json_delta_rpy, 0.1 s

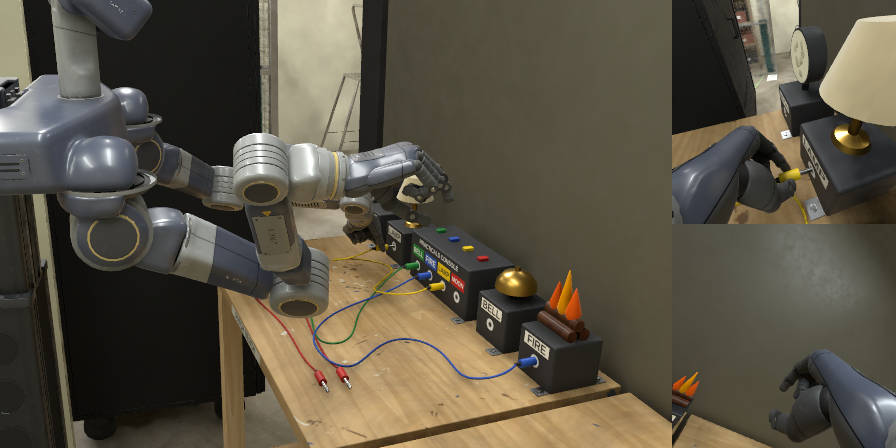R 501 -320 388, 72 0 -69, 69 0 72, 15, tips 15 26 124, 15 68 125, 6 44 74, -10 40 66, -21 39 60. L 640 412 47, 50 9 -86, 18 -98 0, 2, tips 15 -35 124, 16 -59 126, 7 -45 64, -10 -43 57, -22 -41 52. Base. Camera 185 -1174 676, 20 92 -33, 98 -21 2

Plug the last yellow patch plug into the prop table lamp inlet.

{"left": {"position": {"x": 0.6, "y": -0.3, "z": 1.1}, "grip": 0.00, "thumb": {"thumb_x": -0.1, "thumb_y": -3.3, "thumb_z": -1.4}, "index": {"index_x": 0.0, "index_y": 2.0, "index_z": -2.0}}}
